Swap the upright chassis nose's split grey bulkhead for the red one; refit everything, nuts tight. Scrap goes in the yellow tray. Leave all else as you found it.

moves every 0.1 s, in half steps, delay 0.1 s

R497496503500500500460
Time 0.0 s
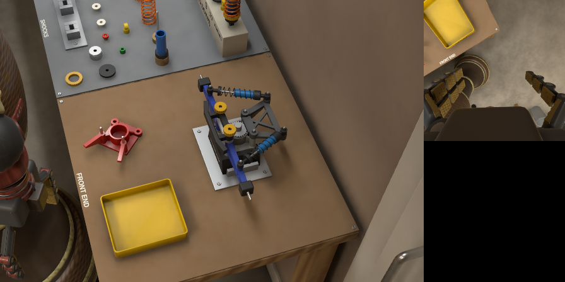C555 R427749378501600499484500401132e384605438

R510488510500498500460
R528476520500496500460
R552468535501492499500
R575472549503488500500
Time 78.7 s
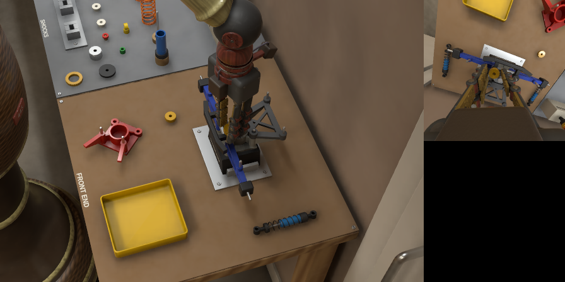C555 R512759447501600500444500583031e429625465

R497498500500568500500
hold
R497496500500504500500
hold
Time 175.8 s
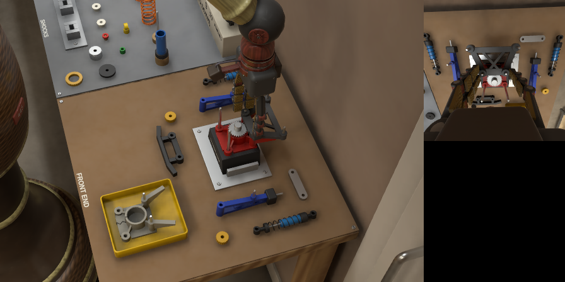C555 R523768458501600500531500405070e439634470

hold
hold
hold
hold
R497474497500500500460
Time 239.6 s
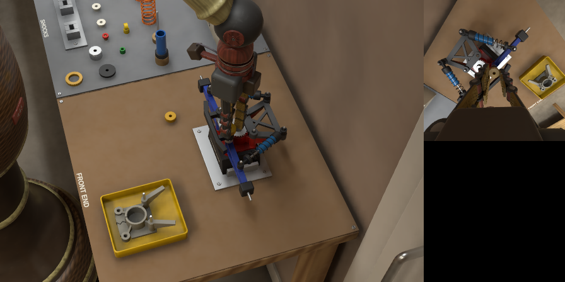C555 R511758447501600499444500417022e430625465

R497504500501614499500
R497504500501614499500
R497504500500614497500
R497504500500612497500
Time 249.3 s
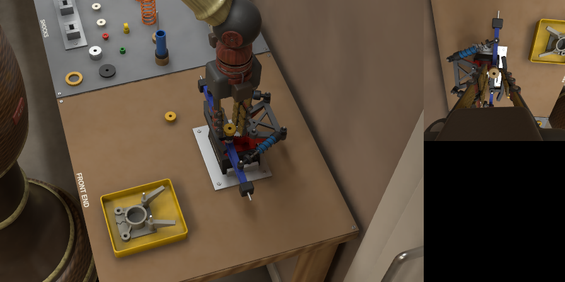C555 R511759447501600499414500449031e430625466

R496496499500388503500
R497496500500388500500
R499496499500388500500
R497496500500386500500
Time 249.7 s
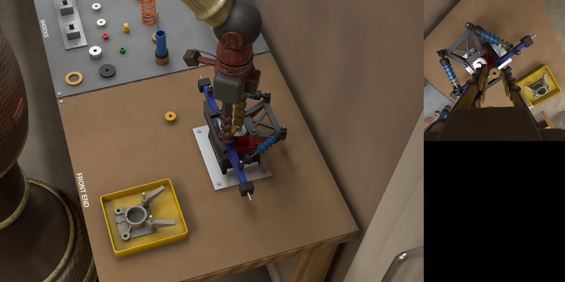C555 R511759447501600500479500402031e430625465

R499496499500386500500
R497498500500388500500
R497498500500388500500
R497496500500388500500
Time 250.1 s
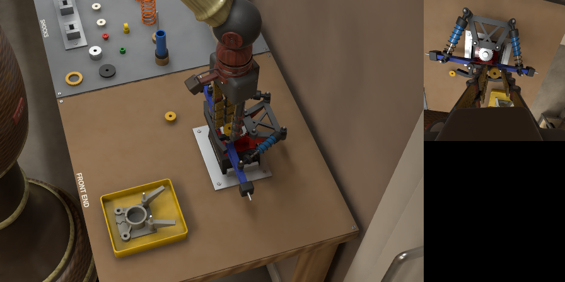C555 R511759447501600500559499419031e430625465

R499496499499388501500
R499496499499386501500
R497498500500386500500
R496496499500388500500
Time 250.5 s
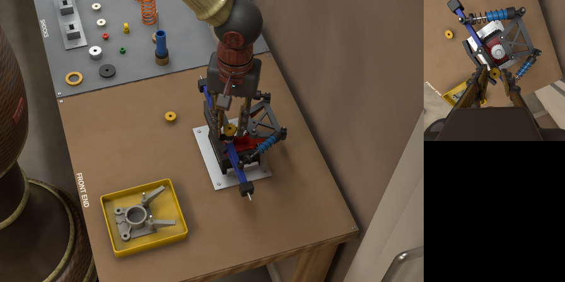C555 R511759447501600499599499490031e430625466

R496496499500388500500
R499496499500388500500
R499498499500394500484
R497498500500432500500
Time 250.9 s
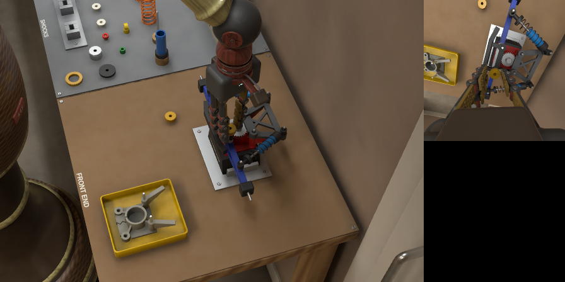C555 R511759447501600499575500566031e430625465

hold
R497496500500496500500
hold
hold
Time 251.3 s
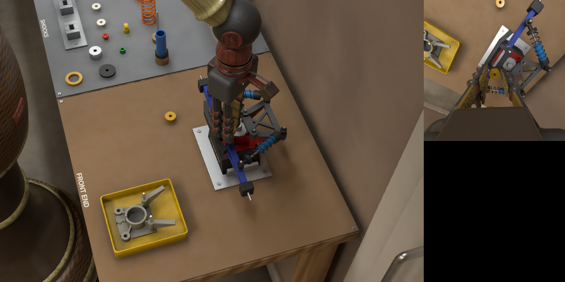C555 R511759447501600499560500580026e430625465

hold
hold
hold
R497496497500546500490
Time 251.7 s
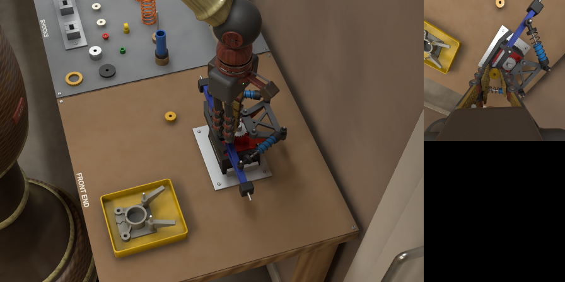C555 R511759447501600499560500580023e430625466

R497496497500594500500
R497496497500612500500
R497496497500614497500
R497496497500614497500
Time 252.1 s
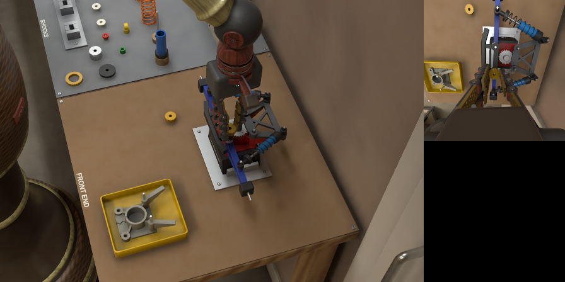C555 R512759447501600499596499528022e430625465

R494496497500614500500
R494496497500614500500
R494496497500614500500
R494496497501614499500
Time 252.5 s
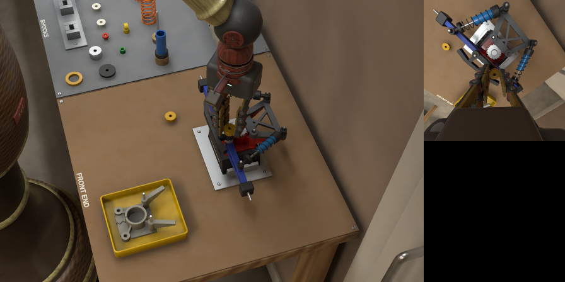C555 R512759447501600499585499448022e430625466

R493496499501614499500
R493496499500614500500
R493496499500614500500
R493496499500614500500
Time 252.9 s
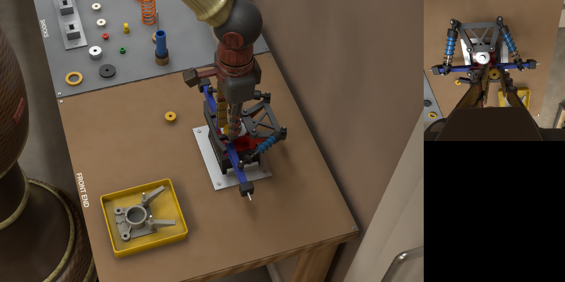C555 R512759447501600499518499402022e430625465

R493498499500614500500
R492498500500614500500
R493498501500614500500
R493498501503614500500
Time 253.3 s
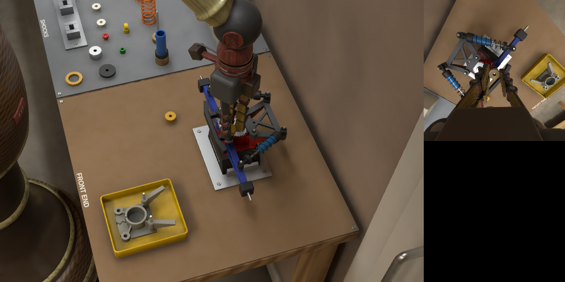C555 R512759447502600499439500421022e430625466

R493498501503614500500
R493498501501614499500
R494498503500614500500
R494498503500614500500
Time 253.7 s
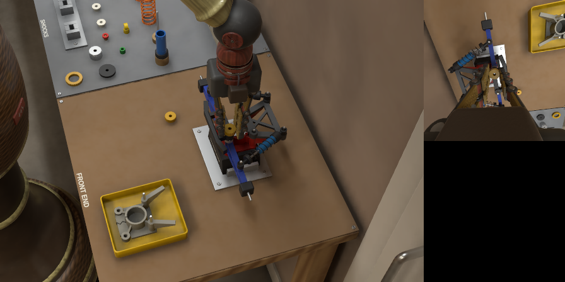C555 R512759447501600499400501492022e430625465

R496498501501614499500
R496498501501614499500
R496498501501614499500
R496498501501614499500
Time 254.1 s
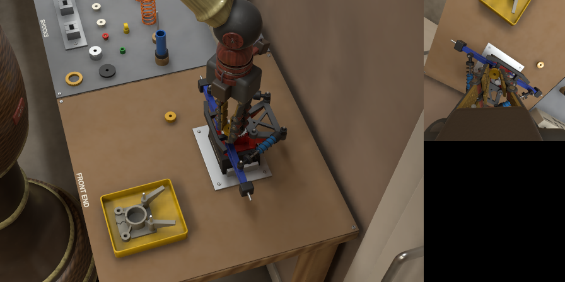C555 R511759447501600499427501569022e430625465

R496498501500606500510
R497498500500566500509
hold
hold
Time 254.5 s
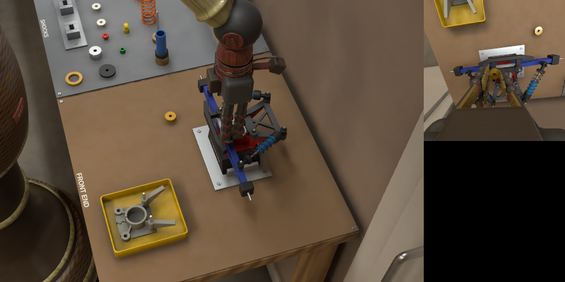C555 R511760447501600499480501598023e430625465

R497496500500492500500
R497496500500452500500
R499496499500412500500
R499496499500392500500
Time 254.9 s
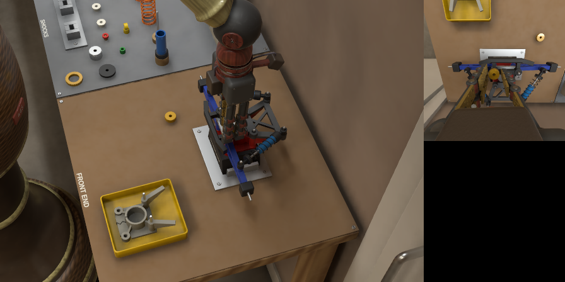C555 R511760447501600499457501590031e430625465

R499496499500388500500
R497496500500386500500
R497496500500386500500
R497496500500388500500
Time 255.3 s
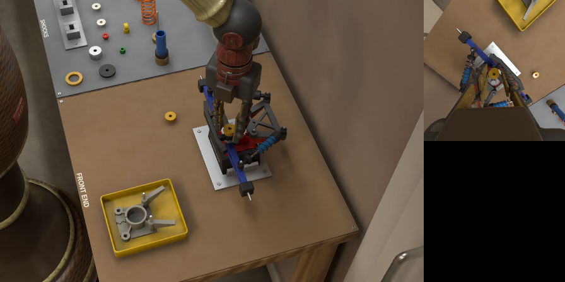C555 R511760447501600499405501530031e430625465

R497496500500388500500
R497498500500388500500
R499498499499388501500
R499496499499386501500
